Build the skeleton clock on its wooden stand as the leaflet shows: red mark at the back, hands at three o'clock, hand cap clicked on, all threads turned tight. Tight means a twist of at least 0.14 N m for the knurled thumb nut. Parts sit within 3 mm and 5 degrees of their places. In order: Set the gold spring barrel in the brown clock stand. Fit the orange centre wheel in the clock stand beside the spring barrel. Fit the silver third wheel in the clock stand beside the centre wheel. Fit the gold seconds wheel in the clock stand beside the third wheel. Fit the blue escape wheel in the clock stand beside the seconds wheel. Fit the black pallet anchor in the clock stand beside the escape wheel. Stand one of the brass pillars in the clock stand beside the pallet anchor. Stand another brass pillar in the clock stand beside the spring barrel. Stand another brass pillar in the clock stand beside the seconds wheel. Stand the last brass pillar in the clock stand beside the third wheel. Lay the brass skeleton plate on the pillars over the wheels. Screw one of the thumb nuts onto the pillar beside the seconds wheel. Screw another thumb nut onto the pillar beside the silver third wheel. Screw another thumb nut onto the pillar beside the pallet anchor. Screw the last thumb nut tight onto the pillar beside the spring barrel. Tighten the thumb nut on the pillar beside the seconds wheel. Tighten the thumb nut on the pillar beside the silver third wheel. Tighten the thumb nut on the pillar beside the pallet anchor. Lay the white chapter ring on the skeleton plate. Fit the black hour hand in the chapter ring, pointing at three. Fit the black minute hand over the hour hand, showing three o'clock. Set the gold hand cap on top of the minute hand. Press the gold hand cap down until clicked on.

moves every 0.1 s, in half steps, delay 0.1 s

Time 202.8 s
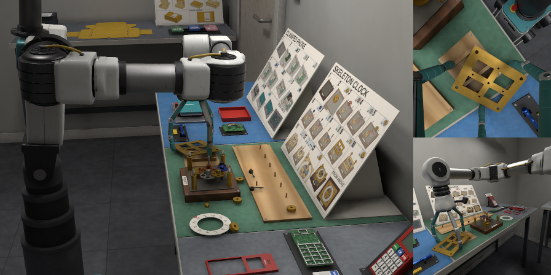C523 R497666631502599488452512587133t500427700i563536700m437536700e513589553

hold
hold
hold
hold
hold
hold
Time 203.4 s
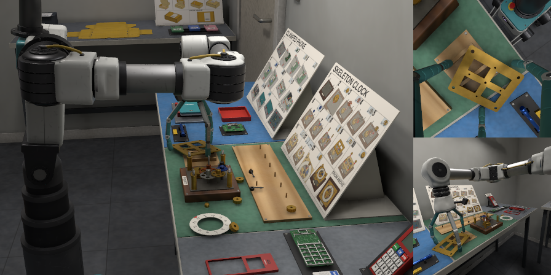C523 R497666632502599489453511587137t500425699i565537699m435537699e513590554

hold
R497500501
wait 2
Rt500506500i495497500m506497500
Rt500512500i490494500m511494500
Rt500513500i489494500m512494500
Rt500513500i489494500m501500500
R497500501500500500500t500513500i500501500m500501501
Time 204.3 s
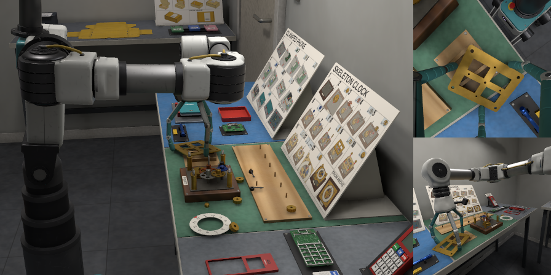C523 R496667632502599488453511587120t500438699i559533699m440534699e513590554

Rt500504500i492497501m510495501
Rt500509500i482491501m524487501
Rt500512500i470484499m535481499
Rt500515499i469485498
Rt500515499i467488498m533488498
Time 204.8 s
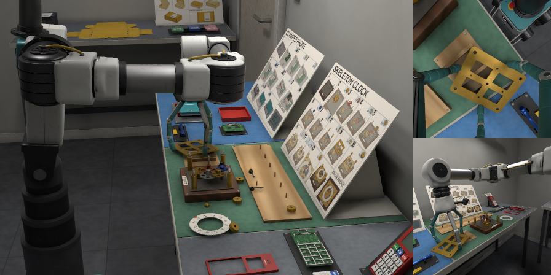C523 R496667632502599489453511587109t500446699i558528699m441528700e513590553

Rt500512499i466491498m534492498
R498498503i468493499m533494499
Ri468494499m533495499
Rt500510500
Rt500509500i467493499m534496499
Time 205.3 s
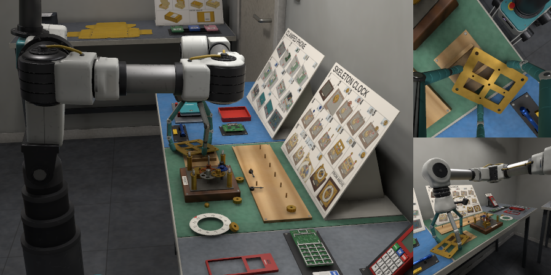C523 R497667632502599489453511587109t500449699i558531700m442529700e513590553

Rt500508500
Rm534497498
R498490503t500507499i467493498
R498472503t500506499m535498498
R498450499499486502500
R498428492501462503500t500504500i465494498
R502422475502434508500i464495498
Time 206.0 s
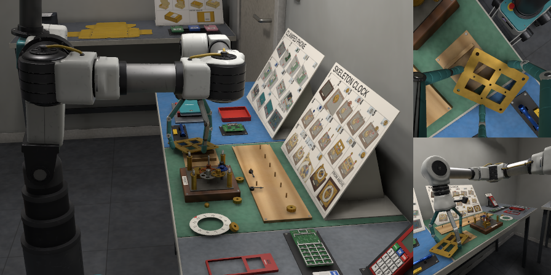C523 R496663632502599488450511586109t500451699i560531699m443534699e514587553

R506428458502408511500t500503500
R510444439504390512500t500502500i464496498
R513456427504380512500
R513466420502376511500
R514472418502374511500
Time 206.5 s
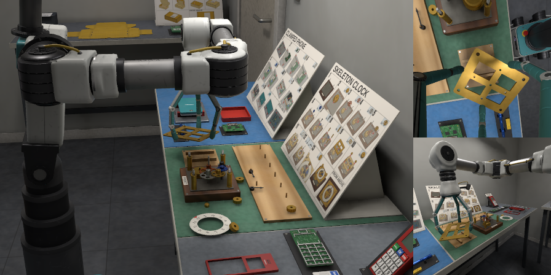C523 R498651622501600492408504539110t500451699i559533699m442534699e514583540

R512476417502372511500
R512480417503372509500
R512480417503374509500
R512480417504374508500
R512480417503374507500
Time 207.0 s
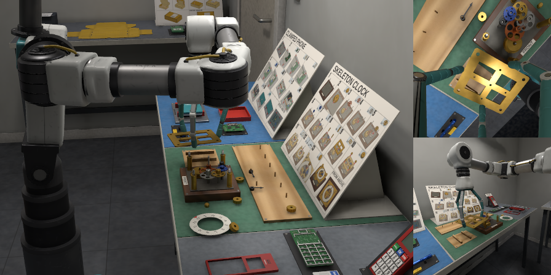C523 R501647606500600495410498457110t500451699i559533699m442534699e512583521

R514480415503372507500
R514480415504372505500e467500398
R514484415504372505500e463502398
R513490420505382503500e460504406
R511502430503398502500m534493498
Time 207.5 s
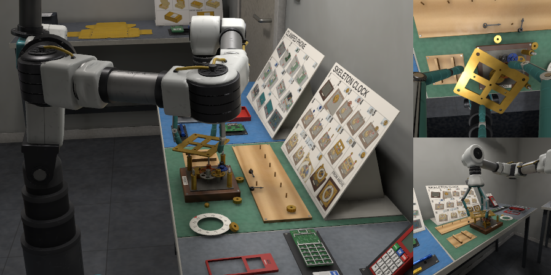C523 R505644590500600498472498404110t500451699i559533699m442534699e506583502

R507508447502424501500
R504506469500454500500
hold
hold
R497498501
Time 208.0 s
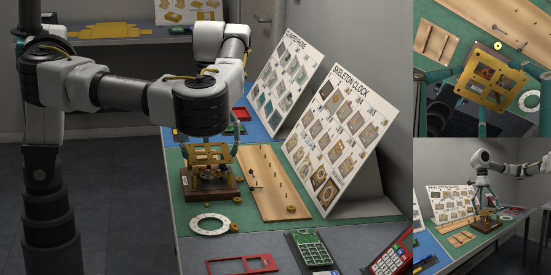C523 R506646581499600500513500401110t500451699i559533699m442534699e503585494

hold
hold
hold
R496500502
hold
R496502502
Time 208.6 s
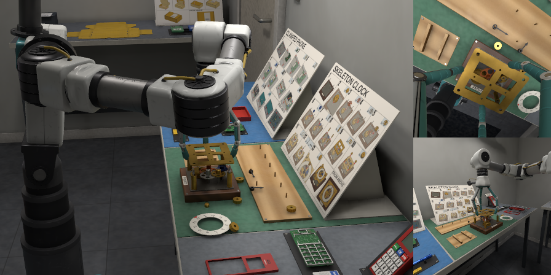C523 R506646581499600500513500401110t500451699i559533699m442534699e503585494

R496502502
R496502502t501502500
R498502503t501502500
R498502503t501502500
R498502503t501502500
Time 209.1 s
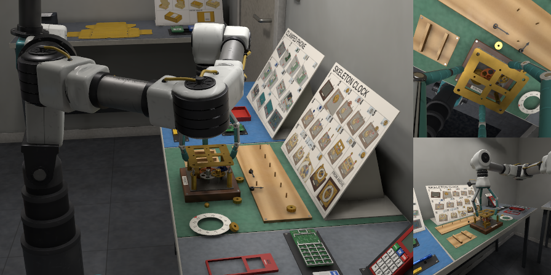C523 R506647582499600500513500401110t500451699i559533699m442534699e503585494

R497504501t501502500
R497506501t501502500
R497508501t501502500
R497506501t501502500
R497504501t501502500
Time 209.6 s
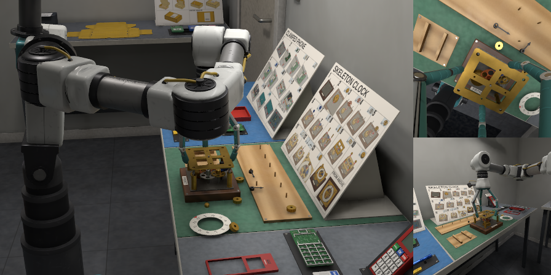C523 R506649582499600500513500401110t500451699i559533699m442534699e503586494

R497502501t501502500
R498502503t501502500
R498502503t501502500
Rt501502500
R497502501t501502500
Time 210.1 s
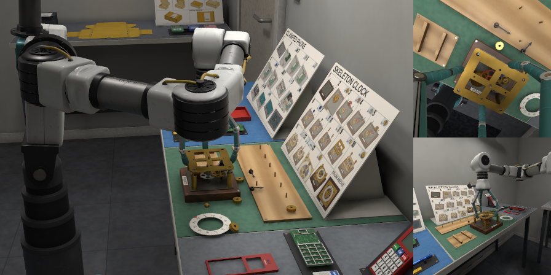C523 R506650582499600500513500401110t500451699i559533699m442534699e503587494

R497504501t501502500
R497506501t501502500
R499508502t501502500
R499508502t501502500
R498508503t501502500
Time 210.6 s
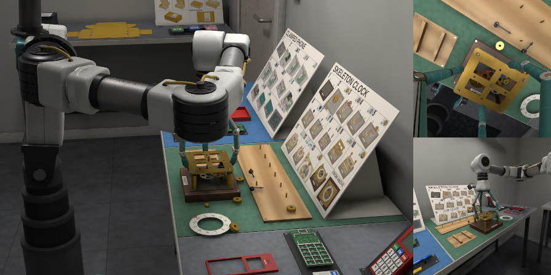C523 R506652581499600499513500401110t500451699i559533699m442534699e503588494

R496506502t501502500
R496504502t501502500
Rt501502500
R499496502t501502500m534492498
Rt501502500
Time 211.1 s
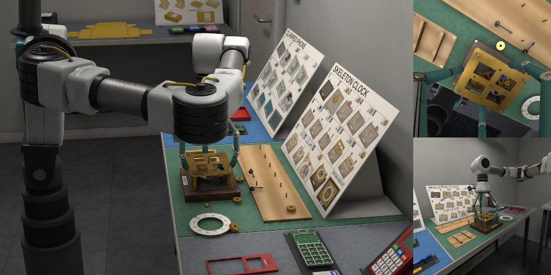C523 R506653582499600500513500401110t500451699i559533699m442534699e503588494

Rt501502500
Rt501502500
Rt501502500
Rt501502500
R496498502t501501500i473495500m524492500
Ri491499501m509498501
Rt500499500i501500500m500501500
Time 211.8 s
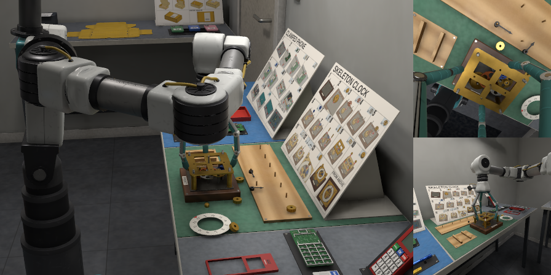C523 R506653582499600500513500401110t500450699i558533699m441532699e503588494

Ri501501500m499502500
R497496501t500498500i501501500
Rt500497500i501501500m499502500
Rt500492500i504503500m496503500
Rt500482500i509506500m491506500
Rt500479500i511507500m489507500
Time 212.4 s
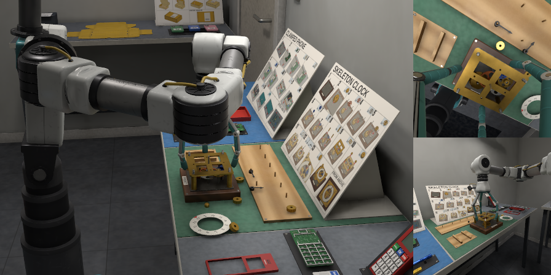C523 R506653581499600499513500401127t500440700i565537700m435537699e503588494

Ri506504500m493504500
Ri501501500m499500500
Ri497498500m503498500
Ri497498500m504498500
Ri496498500m504498500
R498496503i496498500m503498500
R498488503
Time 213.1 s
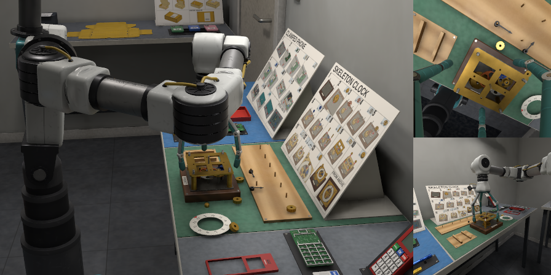C523 R506653581499600499513499401140t500425699i567539699m433538699e503588494

R498478503
R497466501
R497462501
R497470501
hold
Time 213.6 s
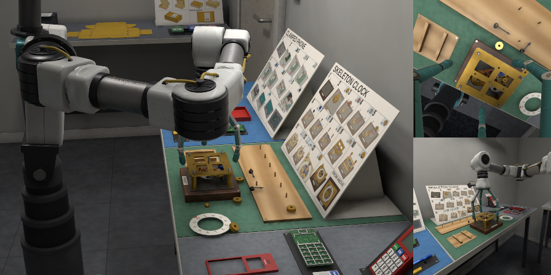C523 R506648581499600499513500401138t500425699i566538699m434538699e503586494

hold
R499494502
hold
hold
hold
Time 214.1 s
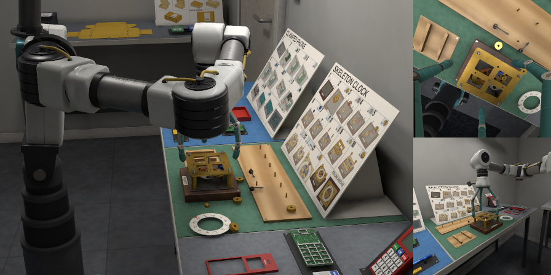C523 R506647582499600499513500401138t500425699i566538699m434538699e503586495

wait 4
Rt500498500i501500500
Rt500493501i505503501m495503501
Rt500486501i512507501m489507501
Rt500483500i515509500m485509500
Rt500487499i512507499m488507499
hold
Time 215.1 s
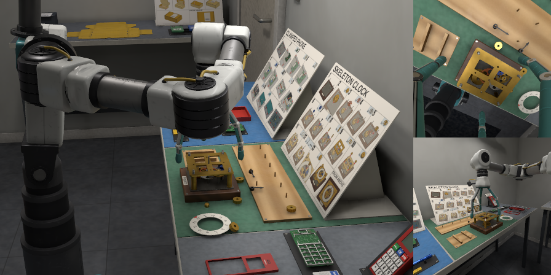C523 R506647582499600499513500401175t500406700i582547700m418547700e503586495

Rm498501500
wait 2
R517484485500494500500t500506500i495497500m505497500
R542476466500488500500t500512500i490494500m510494500
R577484439500474500500t500512500i489494500m510494500
R599502417500464500500t500512500i490494500m510494500
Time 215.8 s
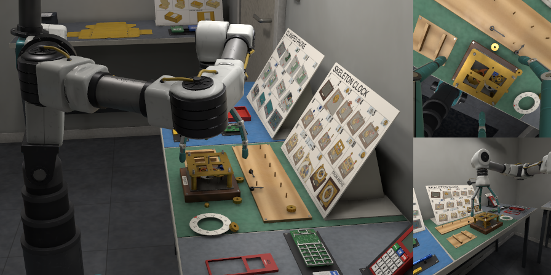C523 R511644578499600500519500402158t500415700i574543700m426543700e501585491

R604516413500462500500t500512500i490494500m510494500
R595520419501464498500t500512500i490494500m510495500
R579518433499468497500t500512500i490494500m510495500
R567516444499472497500t500512500i490494500m510494500
R561516449498476499500t500512500i490494500m509494500
